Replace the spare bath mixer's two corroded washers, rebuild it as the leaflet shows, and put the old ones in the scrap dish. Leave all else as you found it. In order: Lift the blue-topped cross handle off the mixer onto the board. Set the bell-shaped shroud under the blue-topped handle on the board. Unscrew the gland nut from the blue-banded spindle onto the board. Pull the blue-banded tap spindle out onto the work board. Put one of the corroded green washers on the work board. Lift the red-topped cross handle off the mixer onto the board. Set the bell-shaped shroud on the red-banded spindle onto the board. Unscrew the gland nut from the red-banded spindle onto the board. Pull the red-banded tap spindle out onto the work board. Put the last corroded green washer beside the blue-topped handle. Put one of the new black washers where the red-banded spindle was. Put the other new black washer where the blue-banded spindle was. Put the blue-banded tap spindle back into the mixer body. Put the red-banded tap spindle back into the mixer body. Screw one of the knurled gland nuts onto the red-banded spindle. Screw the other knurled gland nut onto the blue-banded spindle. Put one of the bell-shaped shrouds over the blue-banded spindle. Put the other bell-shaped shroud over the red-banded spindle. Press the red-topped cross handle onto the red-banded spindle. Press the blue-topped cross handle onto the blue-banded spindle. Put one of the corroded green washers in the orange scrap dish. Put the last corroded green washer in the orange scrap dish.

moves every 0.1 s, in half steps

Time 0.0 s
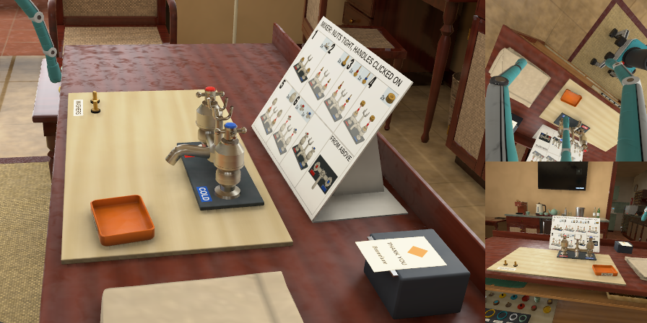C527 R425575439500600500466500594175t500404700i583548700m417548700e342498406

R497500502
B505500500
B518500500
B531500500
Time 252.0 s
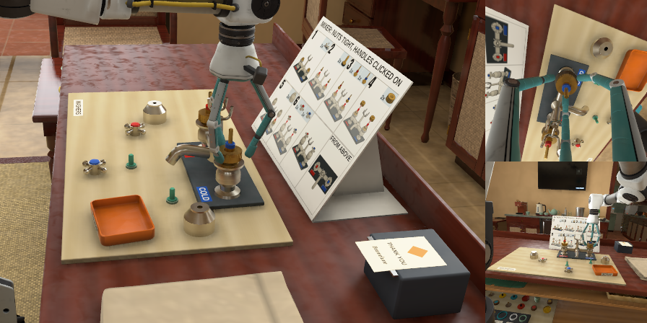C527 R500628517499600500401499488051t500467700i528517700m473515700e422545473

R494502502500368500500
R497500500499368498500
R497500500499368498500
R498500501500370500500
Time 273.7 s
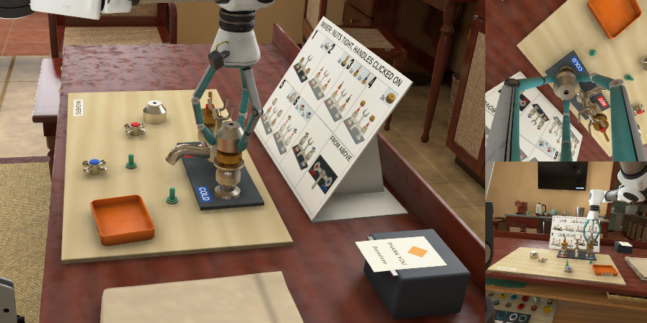C527 R500622516500600500437500578049t500470699i526516699m473516699e422544471

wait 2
R497500502
R496504501
R496514501
R497524500
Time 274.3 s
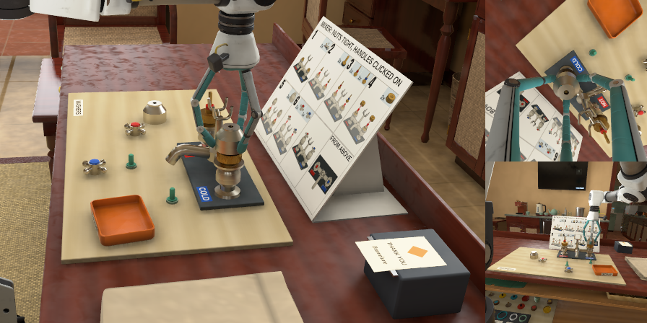C527 R500624516500600500437500578049t500470699i526516699m473516699e422545471

R498530501
R498530501
R496526501
R496520501
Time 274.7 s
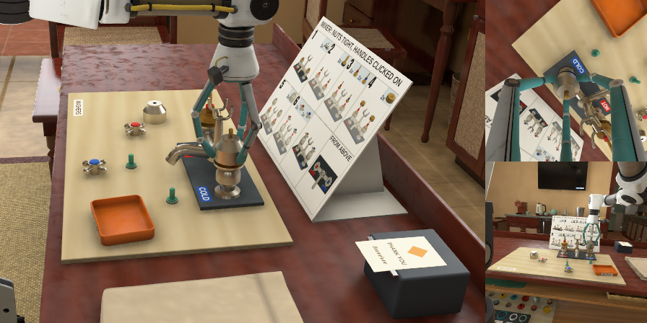C527 R500629516500600500437500578049t500470699i526516699m473516699e421547473

hold
R497504502
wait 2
Rt500507499i491494498m509494498
Rt500502500i497498500m503498500
Rt500499500i501500500m499500500
Rt500499500i501501500m499501500
Rt500498500i501501500m498501500
Rt500498500i502501500m498501500
Rt500494500i505503500m495503500
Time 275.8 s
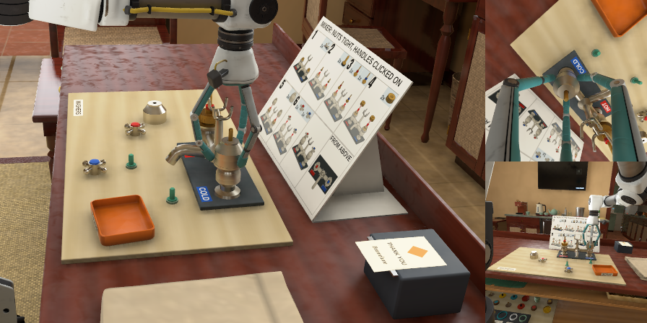C527 R500630516500600500437500578054t500467699i529517699m471517699e421547473

hold
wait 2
Ri501500500m499500500
hold
hold
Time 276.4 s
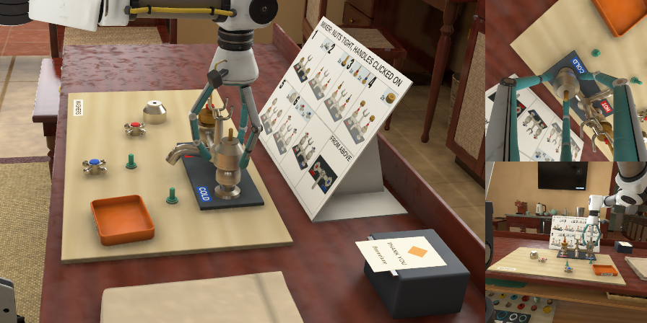C527 R500630516500600500437500578064t500462699i533519699m467519699e421547473

R497478500
R497450500
R497418502
R495402506500498500500e509470491
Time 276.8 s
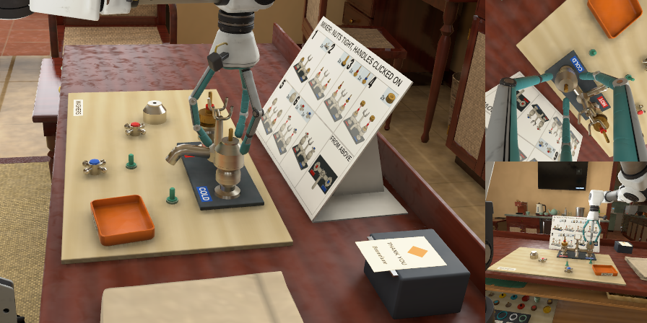C527 R500620516500600500437500578064t500462699i533519699m467519699e422545471

R488404521500484500500
R476418542501468502500
R460442572500458500500
R449462595498454501500
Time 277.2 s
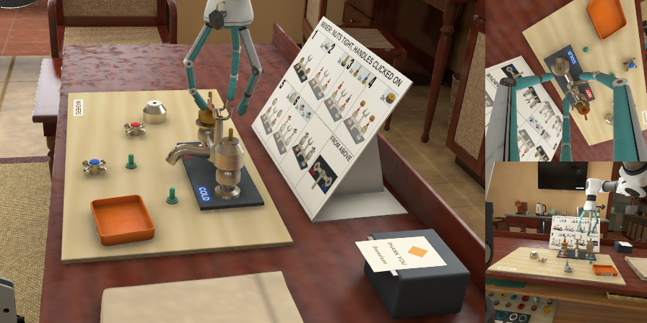C527 R495607525501600500424500565064t500462699i533519699m467519699e423540471

R440484609498454501500
R439494614500454500500
R438506613501454502500
R439512612501454502500
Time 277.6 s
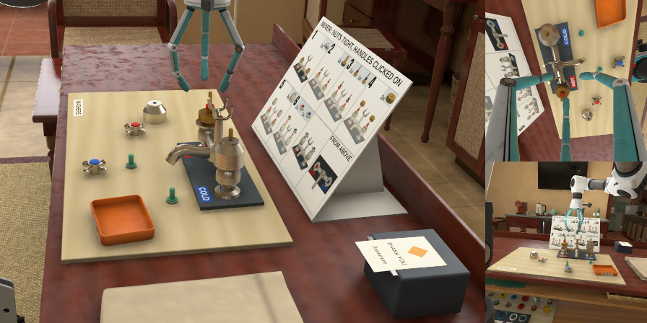C527 R484606545500600500408500540064t500462699i533519699m467519699e425542477

R439518612501454502500
R439522612500454500500
R440526609500454500500
R440530609500454500500
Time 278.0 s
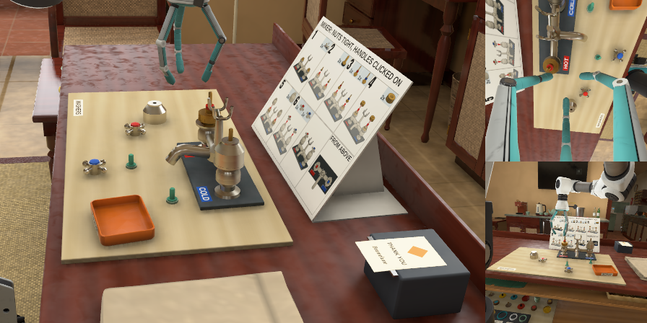C527 R474610564500600500401500512064t500462699i533519699m467519699e426545488

R441536608500454500500
R443542606500454500500
R443548604500454500500
R444552601502454499500
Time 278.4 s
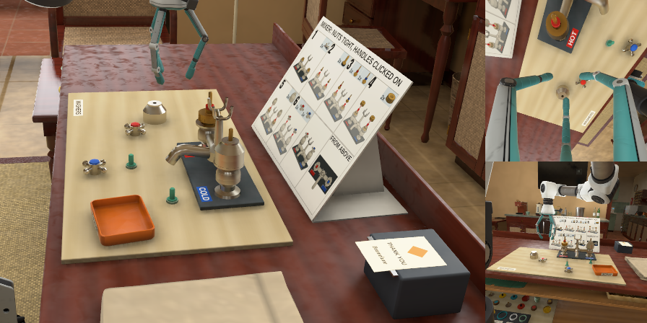C527 R464617583500600499401500483064t500462699i533519699m467519699e427548501

R448562596502456499500
R452568588502456499500
R459574570500454500500
R471570552500454500500
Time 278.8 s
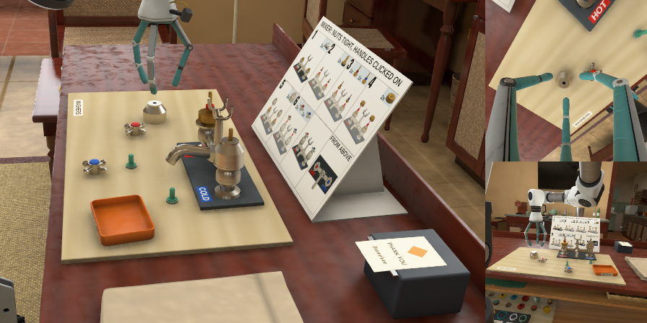C527 R456630598500600499410500456064t500462699i533519699m467519699e425552514

R482558530502454499500
R490542514502456499500
R495524503502470499500
hold
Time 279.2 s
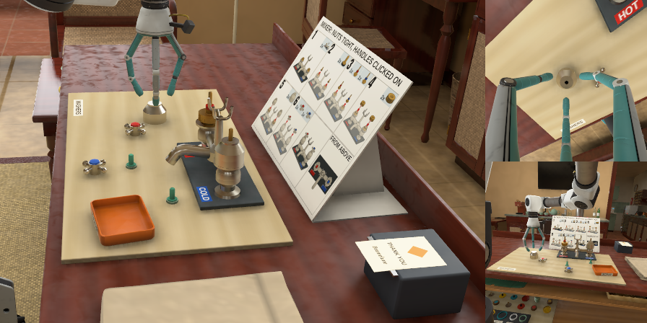C527 R455636601500600500423500436064t500462699i533519699m467519699e423554518

hold
R498500501
hold
R498504501
R496520501e493514505
R496538501
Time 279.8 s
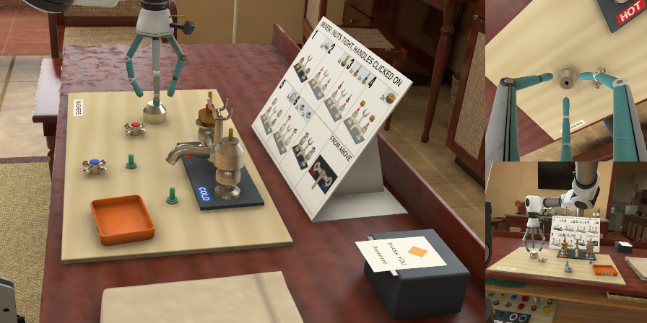C527 R455637601500600500423500436064t500462699i533519699m467519699e423555518

R496552501
R498552501
R497544500
R497532500
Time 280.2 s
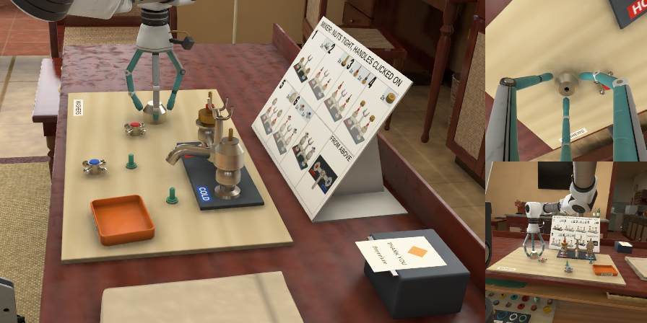C527 R454646601500600500423500436064t500462699i533519699m467519699e420559519

R498518501
hold
hold
Rt500503500i498499500m502499500
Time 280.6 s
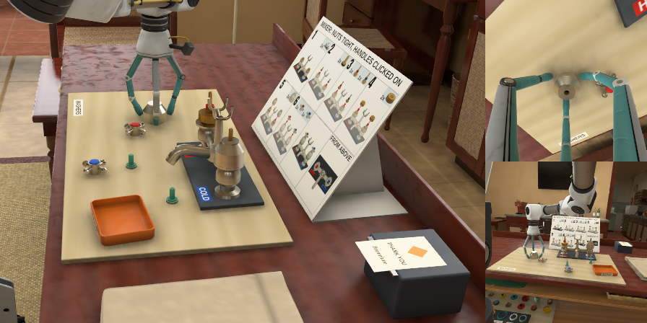C527 R454648601500600500423500436064t500462699i533519699m467519699e420560520

Rt500505500i496498500m504498500
hold
Rt500505500i496498500m504498500
Rt500505500i496498500m504498500
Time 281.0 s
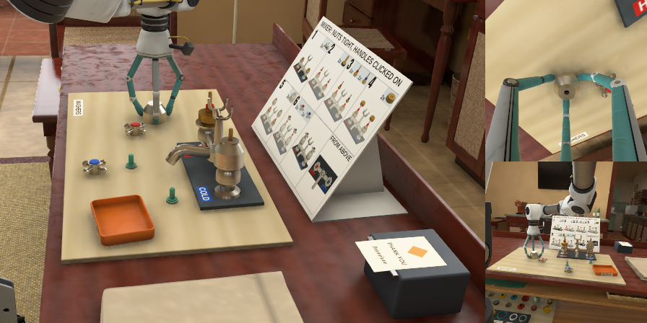C527 R454648601500600500423500436054t500468699i529517699m471517699e420560520

Rt500505500i496498500m504498500
Rt500505500i496498500m504498500
Rt500503499i496497499m504497499
Rt500507498i490494498m509494498
Rt500511497i485491496m515491496
Rm514492496
Ri486492496
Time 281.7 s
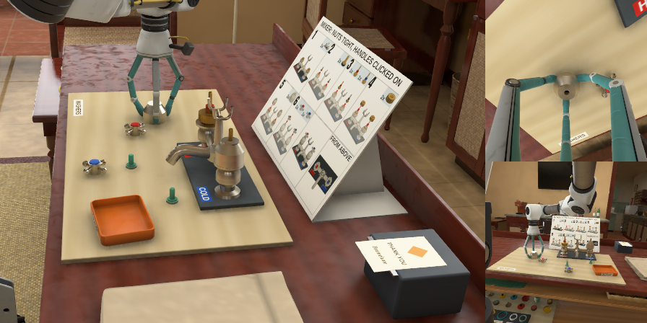C527 R454648601500600500423500436049t500471699i527515699m473516699e420560520

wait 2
R497496500
R497486500500498500500
R502464496500484500500
R509440489500468500500
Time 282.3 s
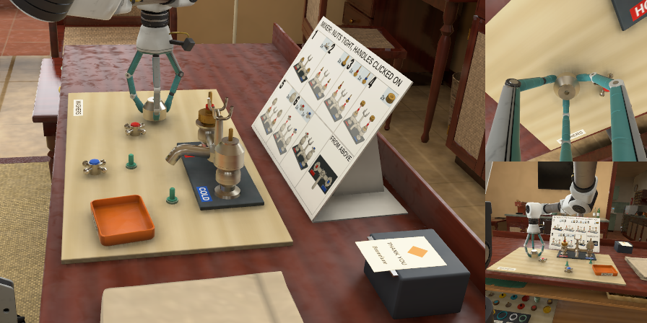C527 R455645600500600500427500432049t500471699i527515699m473516699e421559519

R524418471500458500500
R535406453500456500500
R548406437500454500500
R555412429498454501500
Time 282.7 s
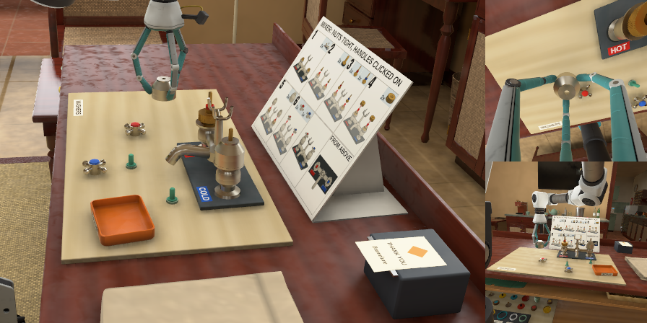C527 R462629592500600501448501414049t500471699i527515699m473516699e426551511

R561420423498454501500
R564426421498456501500
R568434416500456500500
R568442413500454500500
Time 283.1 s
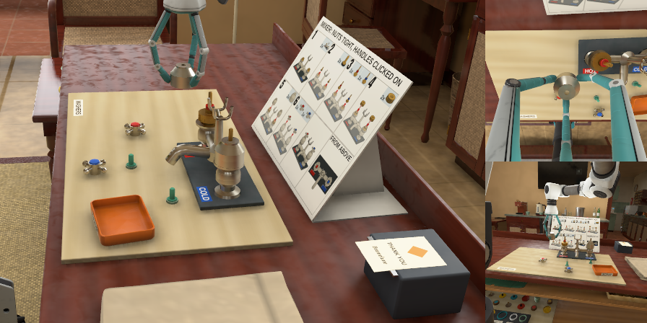C527 R473617579500600500471500404049t500471699i527515699m473516699e429542501

R569452414500454500500
R567464418500454500500
R555488432498456501500
R539512448499458498500
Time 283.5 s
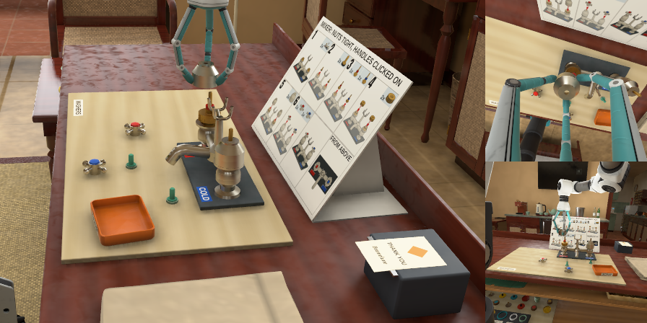C527 R486610563499600500502500400049t500471699i527515699m473516699e430536493

R519540472499470498500
R506558488
R500558497
R498544501
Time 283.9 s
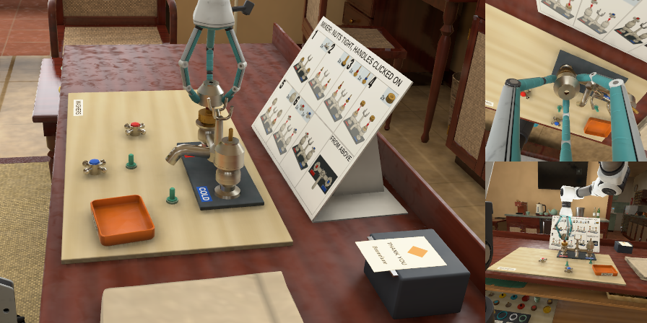C527 R488620560500600500512500401049t500471699i527515699m473516699e429539493

R497524502
hold
Rt500510498i486493496m514493496
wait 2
R497500502
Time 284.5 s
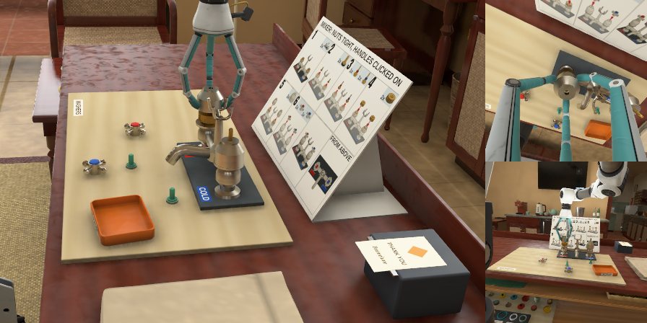C527 R488622560500600500512500401048t500471699i527516699m473516699e429540493

R497504502
R497514502
R498524501
R498532501
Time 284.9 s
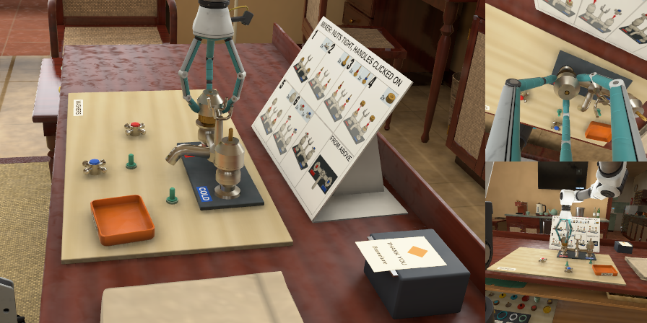C527 R488625561500600500512500401048t500471699i527516699m473516699e429541494

R498532501
R496528501
R496520501
hold
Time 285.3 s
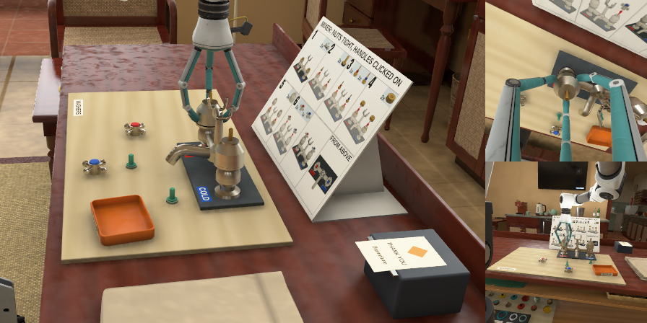C527 R488629561500600500512500401048t500471699i527516699m473516699e428543495

R498504501
hold
Rt500509498m515494496
hold
Rt500507498i489494497m511495497
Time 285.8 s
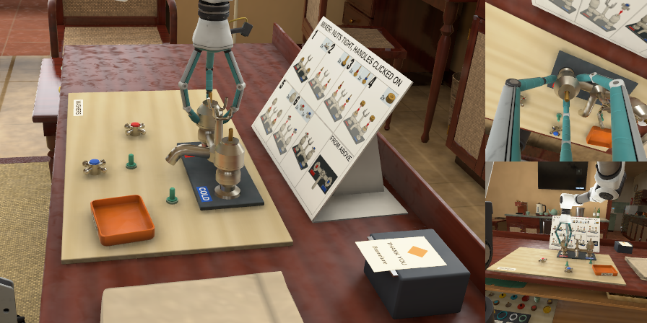C527 R488630561500600500512500401049t500471699i527516699m473516699e428544495

Rt500502499i496498499m504498499
Rt500499500i500501500m499500500
Rt500499500i501501500m499500500
Rt500498500i501501500m498501500
Rt500498500i502501500m498501500
Rt500493500i505503500m495503500
Rt500493500m496502500
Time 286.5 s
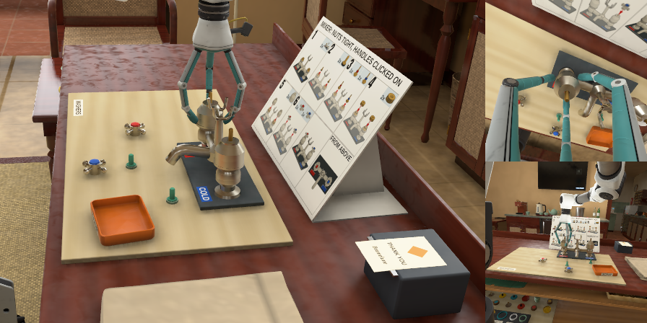C527 R488630561500600500512500401060t500465699i532519699m468519699e428544495

hold
Ri501500500
hold
Rt500499501
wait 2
R496474501
R496446501
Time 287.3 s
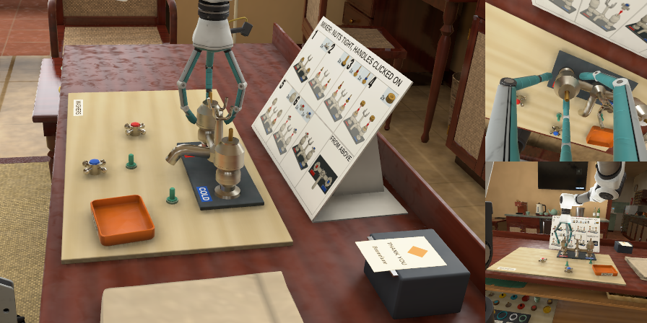C527 R488629561500600500512500401065t500461700i534519699m467519699e428543495

R498418501
R494408502500498500500t500497500i503502500m497501500
R478422511500492500500m497502500e506480491
R456446521500486500500e502490489
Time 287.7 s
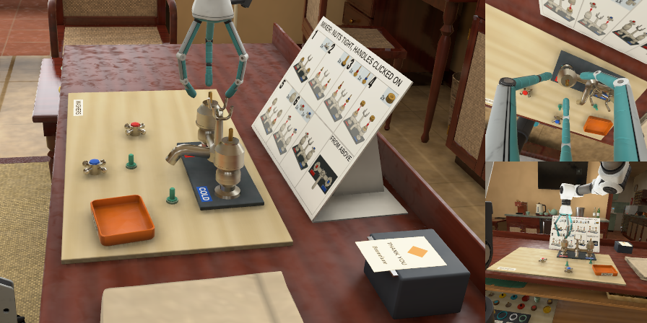C527 R487614561500600500514500401069t500459700i536521699m465520699e430537492

R427478535498482501500
R406498547498482501500
R393516553500480500500
R393528553501480502500
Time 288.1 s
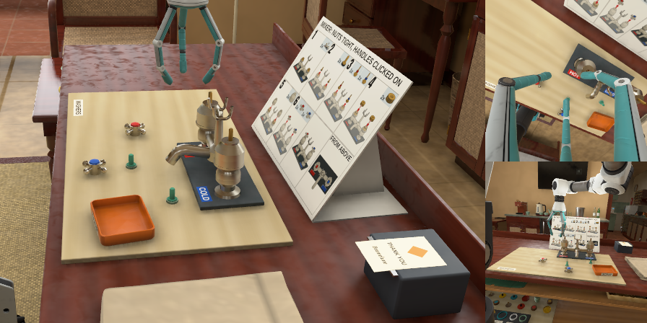C527 R472612568501600500525500403071t500458700i536521699m464521699e429539490

R396542551501480502500
R403552549500482503500
R409568545498482501500
R423578537500480500500
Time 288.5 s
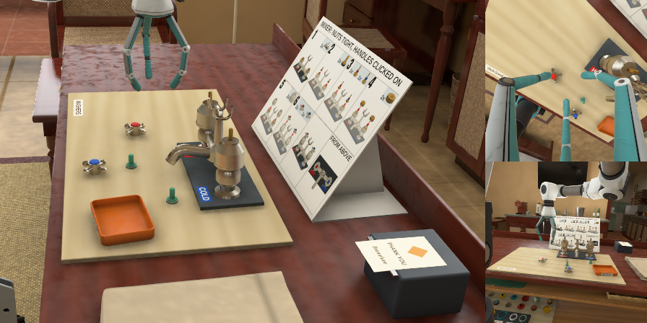C527 R455620577500600500536500407071t500458700i536521699m464521699e427545492

R441582527500480500500
R461576518501480502500
R480560509501480502500
R491542504500482500500
